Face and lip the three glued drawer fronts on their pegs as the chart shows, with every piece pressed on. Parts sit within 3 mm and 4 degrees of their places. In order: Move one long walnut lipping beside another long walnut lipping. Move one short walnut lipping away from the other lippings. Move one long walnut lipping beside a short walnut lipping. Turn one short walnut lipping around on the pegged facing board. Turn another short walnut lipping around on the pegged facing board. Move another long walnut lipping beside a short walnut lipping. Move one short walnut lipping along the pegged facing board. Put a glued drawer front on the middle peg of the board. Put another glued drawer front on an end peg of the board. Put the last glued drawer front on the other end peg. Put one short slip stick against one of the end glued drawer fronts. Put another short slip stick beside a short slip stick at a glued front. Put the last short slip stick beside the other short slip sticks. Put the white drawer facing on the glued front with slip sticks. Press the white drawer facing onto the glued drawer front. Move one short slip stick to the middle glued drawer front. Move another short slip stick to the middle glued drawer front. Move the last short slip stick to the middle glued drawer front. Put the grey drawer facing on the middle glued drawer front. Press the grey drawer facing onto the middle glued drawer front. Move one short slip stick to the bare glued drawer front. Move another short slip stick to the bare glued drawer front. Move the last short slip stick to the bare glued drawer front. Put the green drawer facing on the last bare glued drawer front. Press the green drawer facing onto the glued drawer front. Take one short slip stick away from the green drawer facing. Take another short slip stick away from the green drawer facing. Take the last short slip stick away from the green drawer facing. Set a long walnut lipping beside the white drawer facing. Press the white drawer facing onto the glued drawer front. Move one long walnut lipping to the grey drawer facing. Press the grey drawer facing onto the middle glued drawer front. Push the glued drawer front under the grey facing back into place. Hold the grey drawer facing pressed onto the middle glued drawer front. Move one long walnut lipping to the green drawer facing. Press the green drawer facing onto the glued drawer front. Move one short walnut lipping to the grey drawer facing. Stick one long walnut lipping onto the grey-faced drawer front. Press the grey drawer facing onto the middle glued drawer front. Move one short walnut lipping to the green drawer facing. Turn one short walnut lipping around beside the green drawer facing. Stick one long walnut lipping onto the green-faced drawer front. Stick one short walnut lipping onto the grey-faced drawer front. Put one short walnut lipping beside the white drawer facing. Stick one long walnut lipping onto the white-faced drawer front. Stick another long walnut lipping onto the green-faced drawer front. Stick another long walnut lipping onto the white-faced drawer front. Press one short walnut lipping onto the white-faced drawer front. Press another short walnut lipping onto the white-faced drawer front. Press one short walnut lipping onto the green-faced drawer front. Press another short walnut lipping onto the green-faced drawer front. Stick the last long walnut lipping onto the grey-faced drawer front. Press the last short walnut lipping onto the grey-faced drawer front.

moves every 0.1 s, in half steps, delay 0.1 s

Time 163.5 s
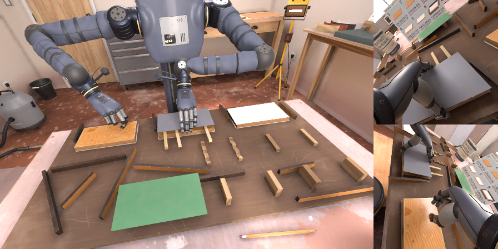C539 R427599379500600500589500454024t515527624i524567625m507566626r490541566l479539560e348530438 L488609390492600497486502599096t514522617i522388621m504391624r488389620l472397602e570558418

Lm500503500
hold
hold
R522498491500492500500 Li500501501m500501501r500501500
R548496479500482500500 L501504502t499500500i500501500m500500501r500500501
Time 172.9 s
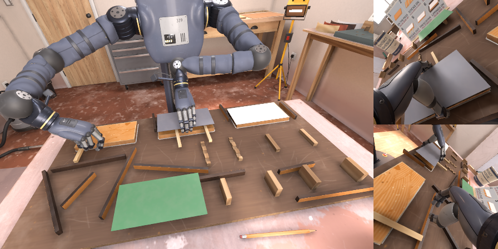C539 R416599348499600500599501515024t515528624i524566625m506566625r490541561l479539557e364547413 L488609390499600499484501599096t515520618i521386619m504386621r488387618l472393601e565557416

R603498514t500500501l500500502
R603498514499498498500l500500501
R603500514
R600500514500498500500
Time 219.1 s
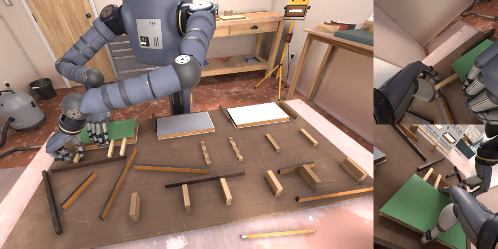C539 R412610379500600499514499401096t515477618i521615620m504612622r488612619l471609599e346567456 L395606345500600500599500513024t515473624i523434625m506434625r490460566l478461559e496547365

L500512500
Rt500502500i500499501r500498501 L500508500
Ri500497501m500499500l500499501
R500496500t500502501i500496502m500497501l501498501
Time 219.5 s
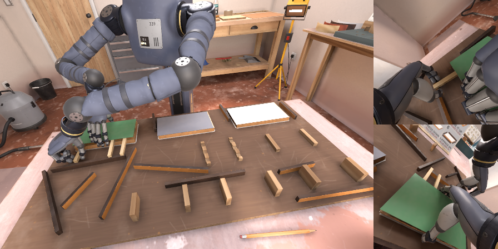C539 R412611380500600500514500401096t515479618i521615618m504617619r488613619l471609599e346567456 L396608345500600500599500513024t515473624i523434625m506434625r490460566l478461559e496548366

R500492500r500498501
R500492500r500498501
R500496500t499503501
Rr500498501
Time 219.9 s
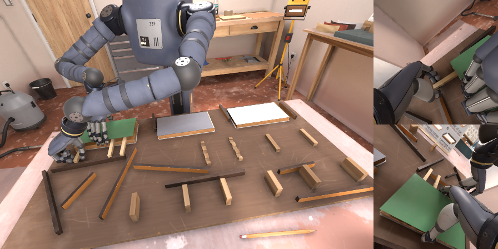C539 R412609380500600500514500401096t516479618i521614619m504614620r488612619l472607600e346567456 L396608345500600500599500513024t515473624i523434625m506434625r490460566l478461559e496548366

Rr500497501
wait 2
Lt500495500i500504500m500505500
hold
Lt500495500i500504500m500505500
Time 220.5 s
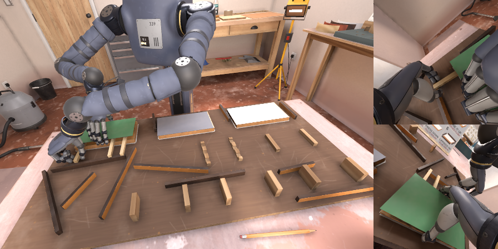C539 R412609379500600500514500401096t515480619i521614619m504614620r488612620l472607600e346567455 L396608345500600500599500513023t515472624i523435625m506434625r490460566l478461559e496548366

Lt499495500i500504500m500505500
Lt499496500i500504500m500505500
Lt500496500i500504500m500505500
Lt500499499i500501500m500501499
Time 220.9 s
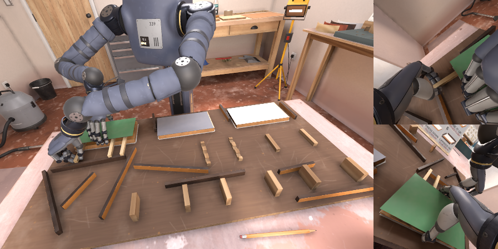C539 R412609379500600500514500401096t515480619i521614619m504614620r488612620l472607600e346567455 L396608345500600500599500513011t515466625i524440625m506441626r490460566l478461559e496548366

Lt501489496i499504498m500505497r500500499l501500499
Lt502479492i499508497m500509495r500500497l501500497
Lt503474489i498511496m499512494
Lt503474489i498512496m499513494r500500497
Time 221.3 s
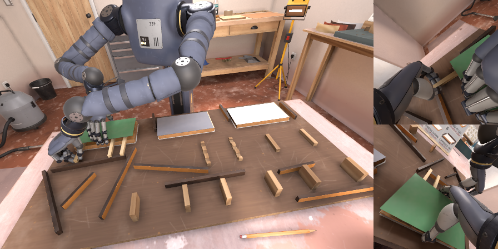C539 R412609379500600500514500401096t515480619i521614619m504614620r488612620l472607600e346567455 L396608345500600500599500513007t515464624i523442625m506442625r490460565l479461558e496548366

Li498512495m499514493r500500497l501500498
Li498513495l501499498
Li498512495r500500497l500499498
L502500495m500512494r500500497l500500498
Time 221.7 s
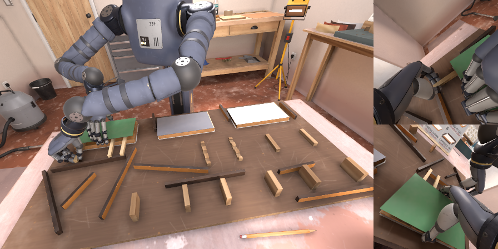C539 R412609379500600500514500401096t515480619i521614619m504614620r488612620l472607600e346567455 L396608345500600500599500513006t515463624i524442625m506442625r490460561l479460555e496548366

L504496485t502476490i498511496l500500498e498490496
L505494464t502477490r500499497l500499498e495488498
L506498439e486494503
L510502424t502478491i498510496m498511495l500499498e476500505
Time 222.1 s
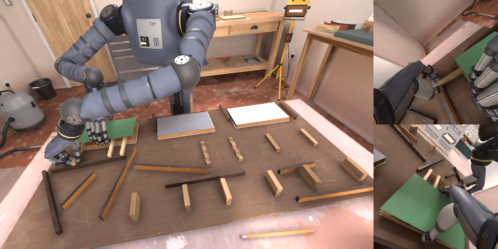C539 R412609380500600500514500401096t515480619i521614619m504614620r488612620l472607600e346567455 L396607339500600500599500513006t515464624i524442625m507442625r490459558l479459552e495547366

L511502417e465500510
L509500418t502479492r499499499l500499499e453496514
L508500429e445490516
L509498436r499498499
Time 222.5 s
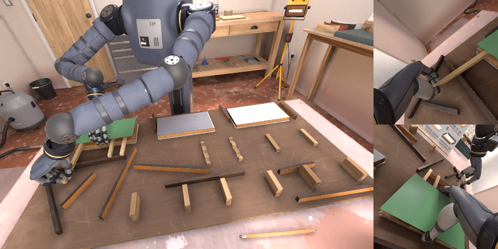C539 R412609379500600500514500401096t515480619i521614619m504614620r488612620l472607600e346567455 L399607322500600501599500513006t515463624i523442625m506442625r490459556l478458551e487548368

Rt498502500r501498500 L527486451498494501500
L551476473498486501500
L577472480498478501500
R504500500r501500500 L594476488500472500500
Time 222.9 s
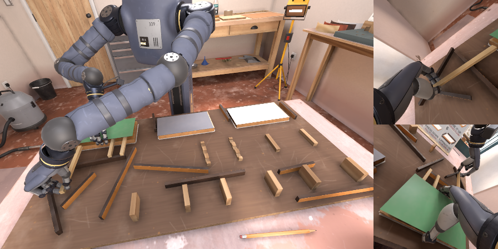C539 R412609379500600500514500401096t515480618i521614619m504614620r488612619l472607600e346567455 L406603313500600500598500520006t515464624i523442625m506442625r490457556l478458551e487546367

L602482499500468500500e635480476
L603492514502468499500e632474489
Rt500501500r499499500 L603498528502468499500
L602500535502468499500
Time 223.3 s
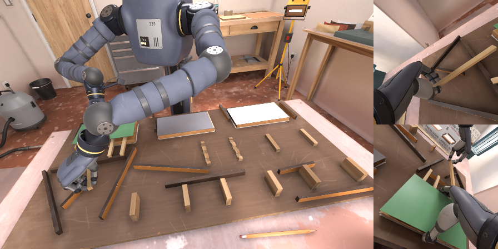C539 R412609380500600500514500401096t514480618i521614619m504614620r489613619l472607600e346567455 L429600314500600499590500543006t515464624i523442625m506442625r490457556l478458551e516542362

L602500537503468501500
L600502536503468501500
L600502536502466499500
L600502536502466499500
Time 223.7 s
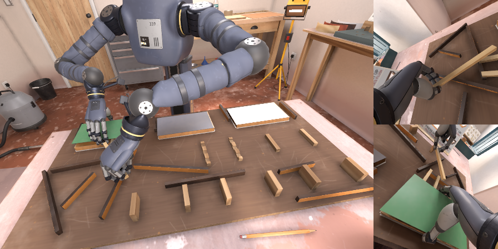C539 R413609380500600500514500401096t514480618i521614619m504614620r488612618l472607600e346567455 L454599323500600499575501566006t515464624i523442625m506442625r490457556l478458551e546539369

Rt501501501 L602502535502468499500
L602502535502468499500
L601502533500468500500
L599502534500468500500e571478554
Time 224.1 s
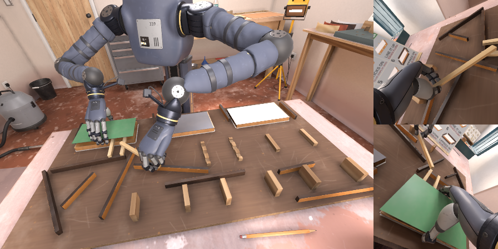C539 R413609380500600500514500401096t515480618i521614619m504614620r488612618l472607600e346567455 L473599330499600499559501581006t515464624i523442625m506442625r490457556l478458551e560538377

L600502536502468499500
L601504538502468499500
L600506540502468499500
L597506544502468499500
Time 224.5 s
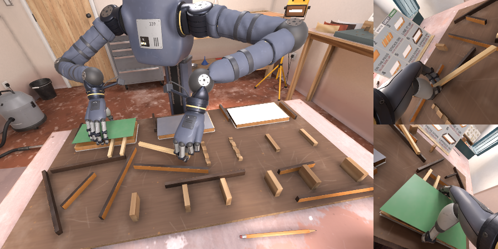C539 R413609380500600500514500401096t515480618i521614619m504614620r488612618l472607600e346567455 L496599338499600499538501593006t515464624i523442625m506442625r490457556l478458551e576534390

L594510547502468499500
L593512550500468500500t501480492
L592512553500470500500
L593512555502470499500
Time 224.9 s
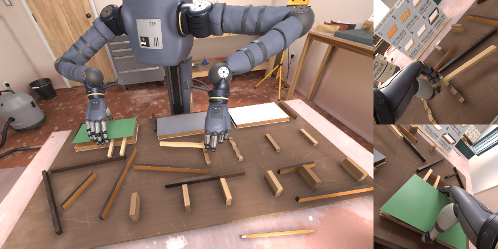C539 R413609380500600500514500401096t515480618i521614619m504614620r488612618l472607600e346567455 L519601350499600499511501599006t515464624i523442625m506442625r490457556l478458551e589525411

L591514554502470499500
L588514553502470499500e524466582
L575516544499476498500
L551522531500482500500
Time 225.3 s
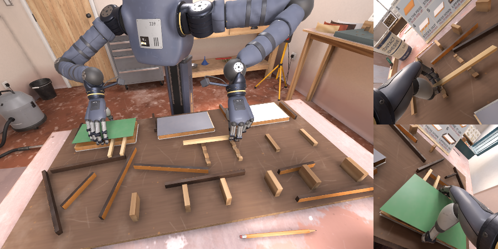C539 R413609379500600500514500401096t515480618i521614619m504614620r488612618l472607600e346567455 L536603360500600500492500600006t515464624i523442625m506442625r490457556l478458551e593519424

L529522519502490499500
L512514507
L504506500
hold
